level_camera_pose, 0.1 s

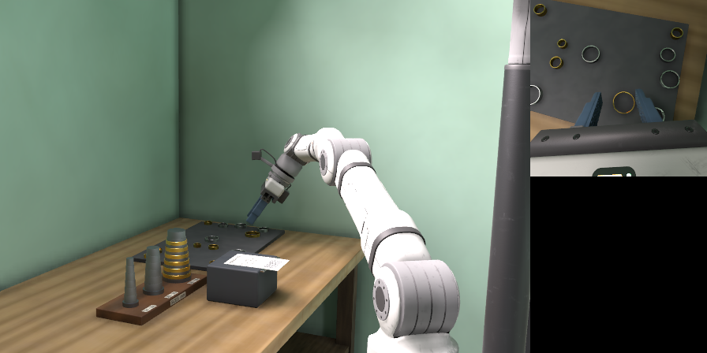R -28 399 1707, -56 83 1, 2 0 100, 50. Base. Camera 465, 0 17 99, 100 -2 0
R493600677444583501502500600050 B500500500

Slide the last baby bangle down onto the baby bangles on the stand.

R494600678444583501503500600050
